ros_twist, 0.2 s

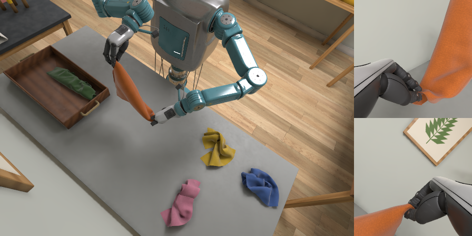R 580 38 1232, 50 0 -87, 87 0 50, 0, tips 14 38 125, 21 48 125, 4 45 125. L 570 235 1008, 6 -47 -88, -97 16 -15, 0, tips 14 -37 125, 22 -50 126, 4 -50 125. Base. Camera 895 493 1792, -44 -20 -87, -59 79 12

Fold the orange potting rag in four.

right_twist: {linear: {x: 0.000, y: 0.038, z: 0.015}, angular: {x: 0.00, y: 0.00, z: 0.00}}
right_gripper: {position: 0.000}
right_thumb: {thumb_x: 0.000, thumb_y: 0.000, thumb_z: 0.000}
right_index: {index_x: 0.000, index_y: 0.000, index_z: 0.000}
right_middle: {middle_x: 0.000, middle_y: 0.000, middle_z: 0.000}
left_twist: {linear: {x: 0.000, y: -0.069, z: -0.091}, angular: {x: -0.27, y: 0.12, z: 0.13}}
left_gripper: {position: 0.000}
left_thumb: {thumb_x: 0.000, thumb_y: 0.000, thumb_z: 0.000}
left_index: {index_x: 0.000, index_y: 0.000, index_z: 0.000}
left_middle: {middle_x: 0.000, middle_y: 0.000, middle_z: 0.000}
cmd_vel: {linear: {x: 0.000, y: 0.000}, angular: {z: 0.00}}
